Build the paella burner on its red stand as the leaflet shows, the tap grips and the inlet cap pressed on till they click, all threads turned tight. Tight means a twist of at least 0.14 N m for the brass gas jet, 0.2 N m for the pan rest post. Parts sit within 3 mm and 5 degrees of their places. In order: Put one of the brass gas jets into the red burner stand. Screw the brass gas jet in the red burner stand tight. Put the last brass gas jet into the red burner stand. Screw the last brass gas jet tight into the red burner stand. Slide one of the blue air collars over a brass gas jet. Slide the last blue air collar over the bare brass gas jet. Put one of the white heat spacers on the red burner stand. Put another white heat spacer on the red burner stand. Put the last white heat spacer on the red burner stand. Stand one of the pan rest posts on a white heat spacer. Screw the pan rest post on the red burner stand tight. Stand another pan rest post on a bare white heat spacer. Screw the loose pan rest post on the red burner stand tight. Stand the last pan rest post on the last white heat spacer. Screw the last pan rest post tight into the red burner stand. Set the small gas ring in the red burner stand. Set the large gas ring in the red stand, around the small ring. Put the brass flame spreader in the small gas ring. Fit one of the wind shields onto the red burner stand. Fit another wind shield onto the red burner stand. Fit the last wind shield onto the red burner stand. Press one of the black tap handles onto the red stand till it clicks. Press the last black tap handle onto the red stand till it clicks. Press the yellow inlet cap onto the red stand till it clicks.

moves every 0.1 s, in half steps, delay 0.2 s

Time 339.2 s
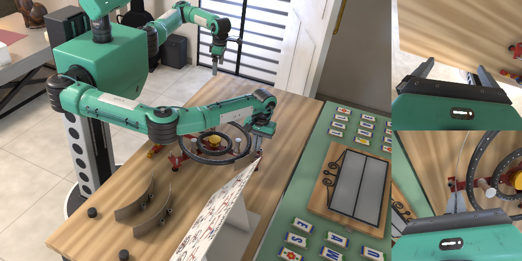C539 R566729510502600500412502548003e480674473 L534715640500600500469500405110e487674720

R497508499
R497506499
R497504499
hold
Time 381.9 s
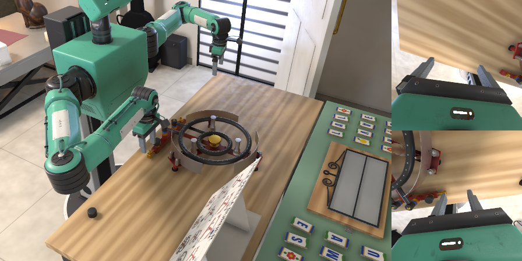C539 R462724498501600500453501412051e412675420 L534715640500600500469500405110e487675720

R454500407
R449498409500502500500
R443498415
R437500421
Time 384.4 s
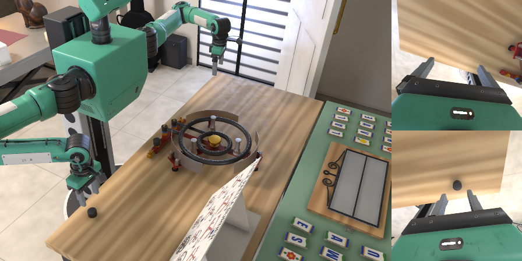C539 R419735449501600499453500412051e327674439 L534715640500600500469500405110e488675720

R498556501
R498548501
R497538499
R498528501
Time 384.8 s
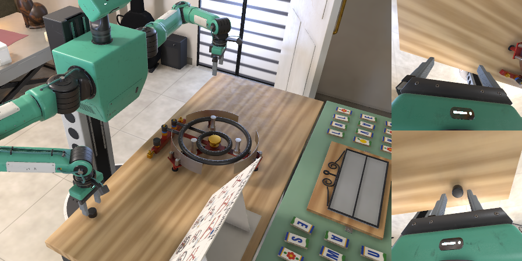C539 R420749449500600501453501412051e330674437 L534715640500600500469500405110e488675720

R498520501
hold
R498502501
hold
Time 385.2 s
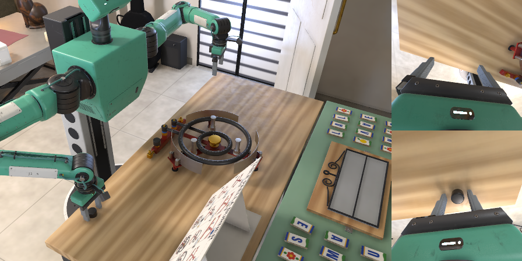C539 R419753449500600501453501412051e331674436 L534715640500600500469500405110e488675720

hold
R498498501500500500460
R498498501500500500460
R498498501500500500460
R498498501500500500490
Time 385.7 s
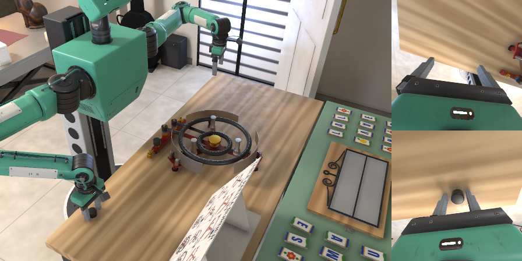C539 R419754449500600501453501412035e331674436 L534715640500600500469500405110e488675720

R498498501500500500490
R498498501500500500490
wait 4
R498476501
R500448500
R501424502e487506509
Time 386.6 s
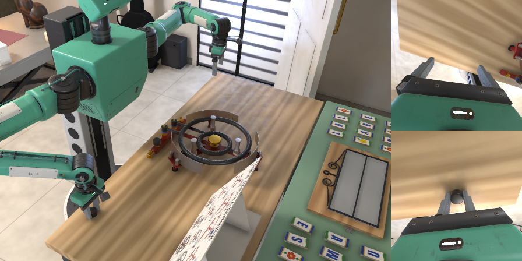C539 R419753449500600501453501412031e331674436 L534715640500600500469500405110e488675720

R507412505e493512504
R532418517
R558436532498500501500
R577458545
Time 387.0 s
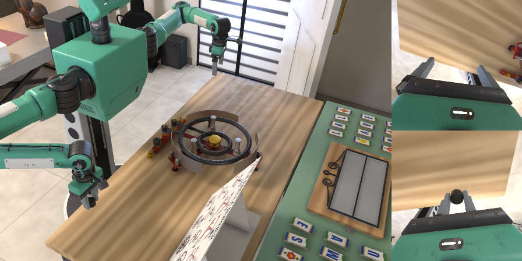C539 R420738450500600501453501412032e329675438 L534715640500600500469500405110e488675720

R580478557
R579488566
R576492573
R567496578
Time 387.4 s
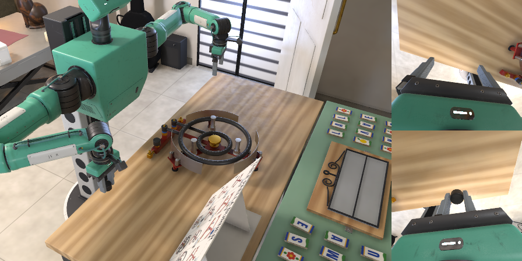C539 R436728459499600500453500412031e350676426 L534715640500600500469500405110e488675720

R561498583e635498477
R556498588e638494487
R548496590499500498500
R540496594
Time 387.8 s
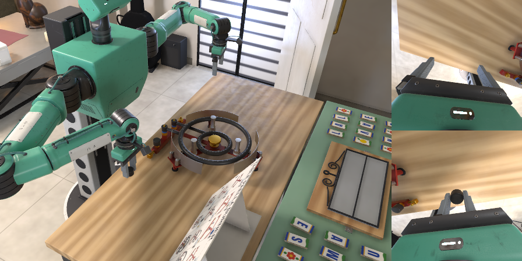C539 R451728476499600500452500412031e380676418 L534715640500600500469500405110e488674720

R534496597
R526498599
R518498601e630496539
R509498602e624494549
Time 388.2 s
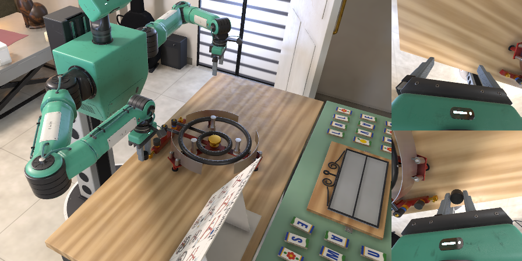C539 R461727497499600499452499412031e412676420 L534715640500600500469500405110e488675720

R503496603501500497500e621496560
R504496600e614492568
R512498598
R528498594
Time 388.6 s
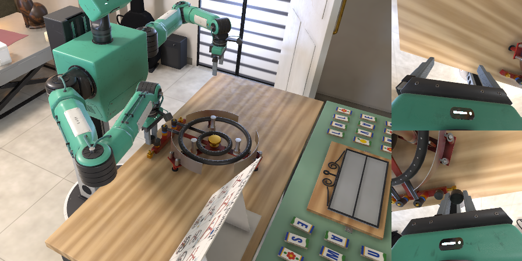C539 R465727523500600499452500412031e447674436 L534715640500600500469500405110e488675720

R542496591
R548496588
R548496588
R548498590
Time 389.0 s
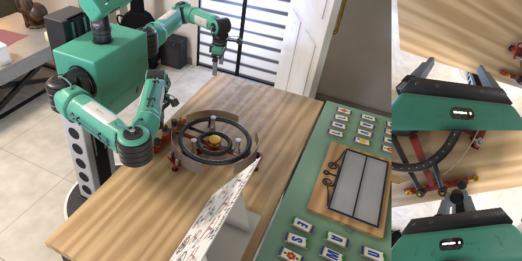C539 R471726541500600499452499412031e464674450 L534715640500600500469500405110e488675720

R548502590
R549510587
R547518584
R538534570
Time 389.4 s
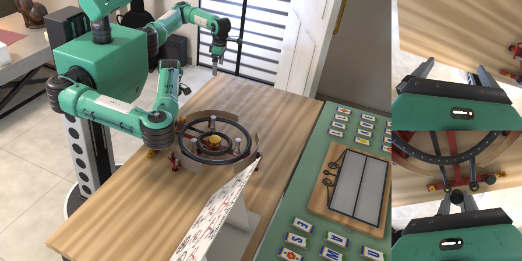C539 R482726561499600500452499412031e478674470 L534715640500600500469500405110e488675720

R528548551501500497500
R516548525
R505538504
R499520498
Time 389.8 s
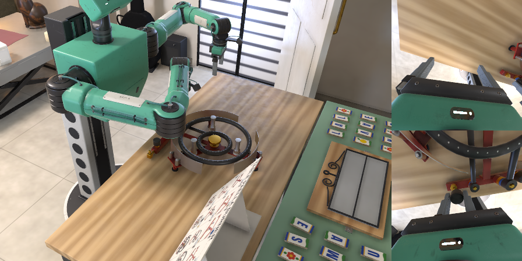C539 R491734578500600499452499412031e485678486 L534715640500600500469500405110e488675720

R498506496
hold
R497498499
hold
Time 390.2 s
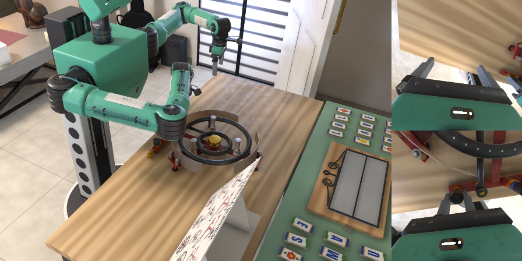C539 R492739578500600500452500412031e485681487 L534715640500600500469500405110e488675720

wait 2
R496498497
hold
R497498499
hold
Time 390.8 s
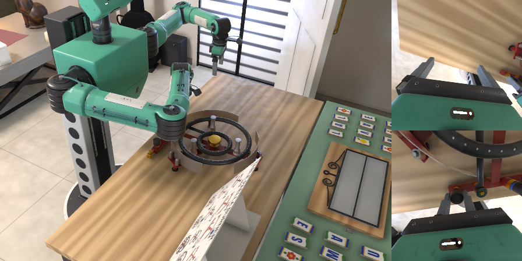C539 R491739578500600500452500412031e485681486 L534715640500600500469500405110e488675720

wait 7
R498502501
R496504502
R496506500
R497508499
R499508498
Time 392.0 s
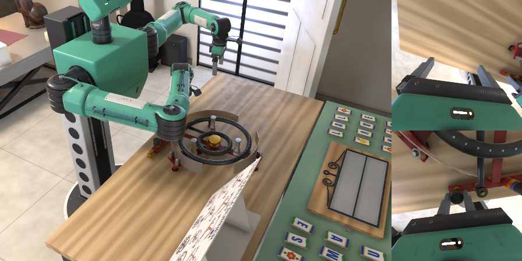C539 R491740579500600500452500412031e485682487 L534715640500600500469500405110e488675720

R497508499
R497508499
R497506499
R497506499
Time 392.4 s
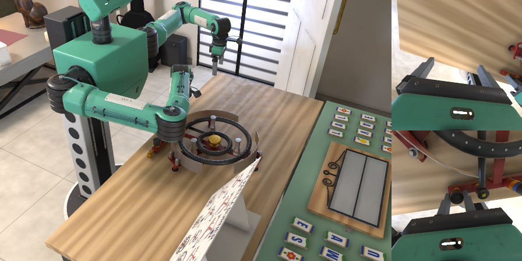C539 R491742578500600500452500412031e485682487 L534715640500600500469500405110e488675720

R497506499
hold
hold
R497502499
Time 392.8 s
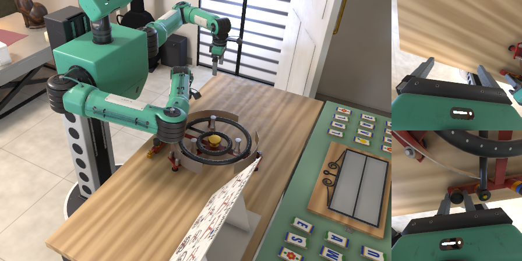C539 R491744578500600500452500412031e485683487 L534715640500600500469500405110e488675720

R497504499
R497508499
R497512499
R497516499e501502506
R497518499
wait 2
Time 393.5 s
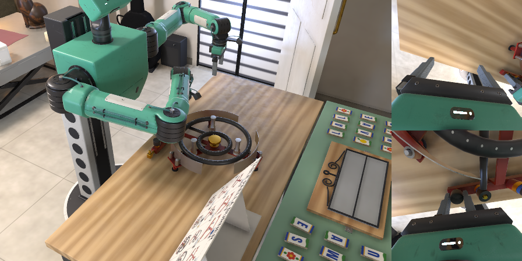C539 R491744578500600500452500412031e485683487 L534715640500600500469500405110e488675720

hold
R497506499
R497496499
R497494499
hold
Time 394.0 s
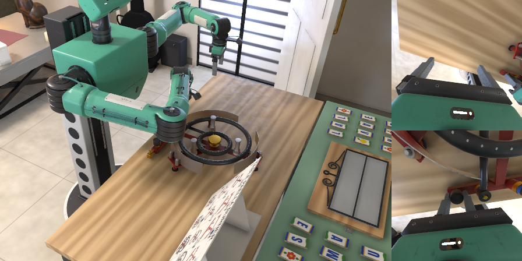C539 R491744578500600500452500412031e485683487 L534715640500600500469500405110e488675720

hold
hold
R497498499500500500500
hold
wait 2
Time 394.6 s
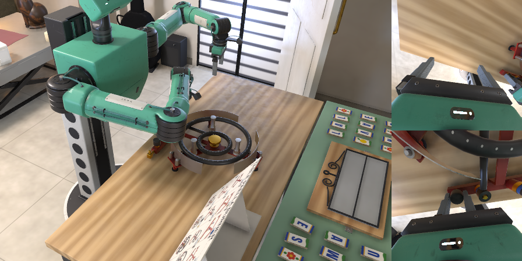C539 R491744578500600500452500412031e485683486 L534715640500600500469500405110e488675720

R497498499500500500511
hold
hold
hold
hold
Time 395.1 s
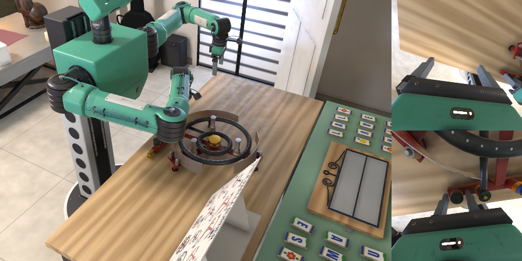C539 R491744578500600500452500412042e485683486 L534715640500600500469500405110e488675720

hold
R497470499
R497438499
R496418488498500501500
R494414472498500501496
R488432440
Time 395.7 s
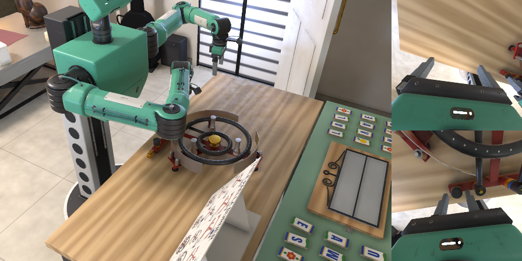C539 R491735578500600500452500412042e485680486 L534715640500600500469500405110e488675720

R485456413
R483476398
R484488395
R483494398
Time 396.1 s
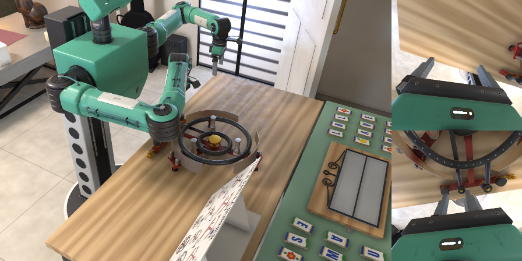C539 R489722563500600500452500412038e480672475 L534715640500600500469500405110e488675720

R483498398
R482500396
R483500393
R484500395
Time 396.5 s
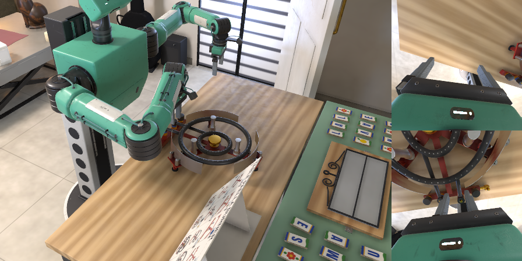C539 R486721540500600500452500412038e467673453 L534715640500600500469500405110e488675720

R483500398e411502428
R482498396e405498433 Le503502496
R482500396e403504443
R484500395e400506449
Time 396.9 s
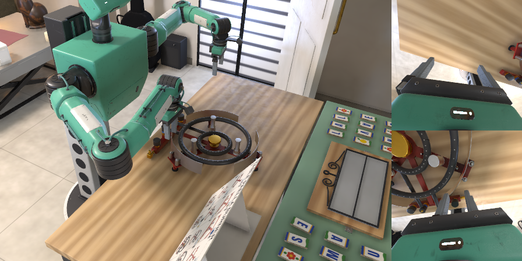C539 R482721514501600500453500412038e442674432 L534715640500600500469500405110e487674720

R485498397
R483500398
R484498395
R482500396
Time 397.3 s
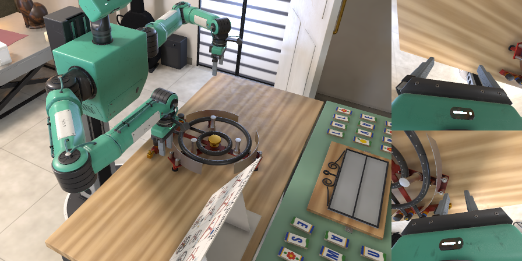C539 R479722491501600500453500412038e419675422 L534715640500600500469500405110e488675720

R483500398
R485500397499500503500
R485500397e430498492
R484500395e432496496
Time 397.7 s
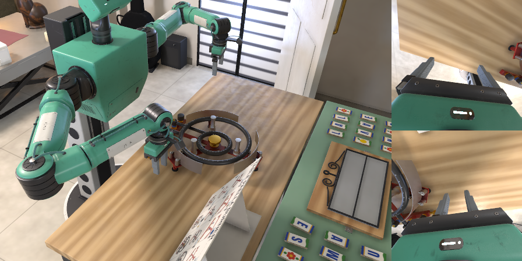C539 R476722471501600500453500412038e403676418 L534715640500600500469500405110e488675720

R483498398e438498499
R483500398e447500499
R483500398
R485500397
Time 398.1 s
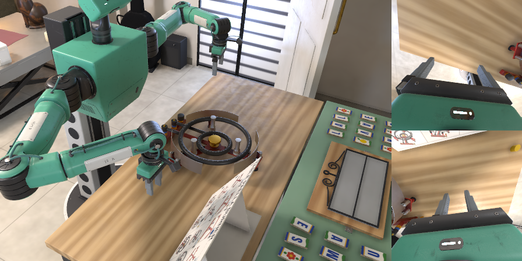C539 R473722447500600500453500412038e388676417 L534715640500600500469500405110e488675720

R485498397
R485500397
R484502399
R483506398
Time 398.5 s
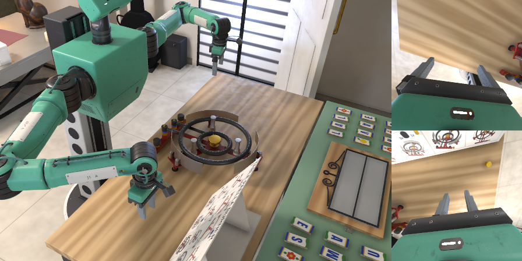C539 R470722424500600500453500412038e379676418 L534715640500600500469500405110e488675720

R485512401e495496498
R487524414
R491536432
R495540462
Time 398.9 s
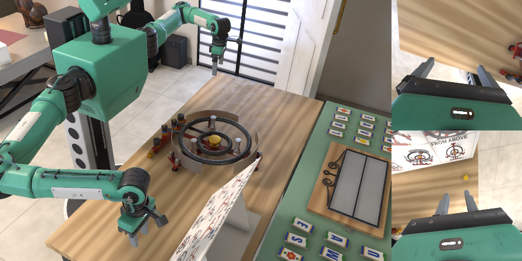C539 R467725402500600500453500412038e376676418 L534715640500600500469500405110e488675720

R498536488
R500520500
R499504503
hold
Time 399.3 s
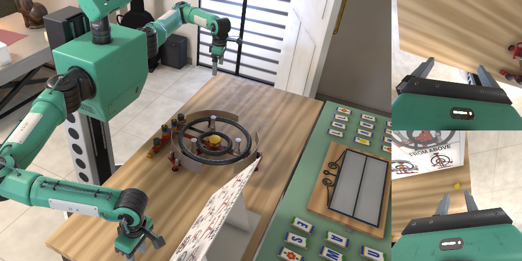C539 R465733394500600499453499412038e376678418 L534715640500600500469500405110e488675720

hold
hold
hold
R499498503
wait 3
R496524502502500499500
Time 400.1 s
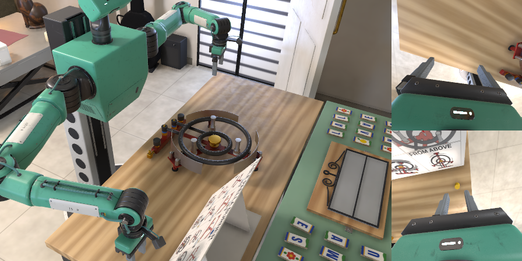C539 R466733394500600499453499412038e376678418 L534715640500600500469500405110e488675720

R495548503
R494560501503500501500
R496560500
R496552502
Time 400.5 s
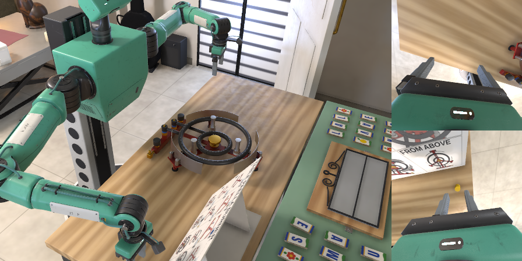C539 R465740395500600500452500412038e376680418 L534715640500600500469500405110e488675720

R497542504
R499530503
R498520501
R498510501
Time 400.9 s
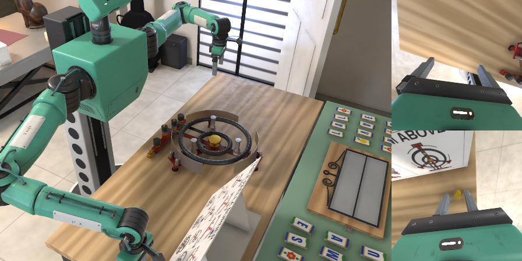C539 R465752395500600500452500412038e377683418 L534715640500600500469500405110e488675720

R498502501
hold
hold
R498498501500498500462
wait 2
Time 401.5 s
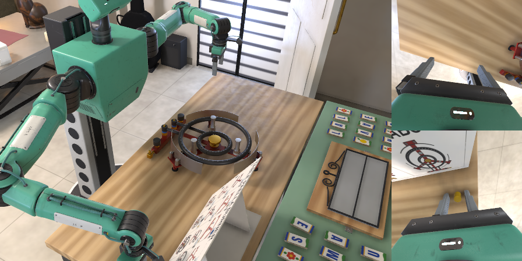C539 R465754395500600500452500412038e377684418 L534715640500600500469500405110e488675720

hold
hold
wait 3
R498474501
R499446503e497482499
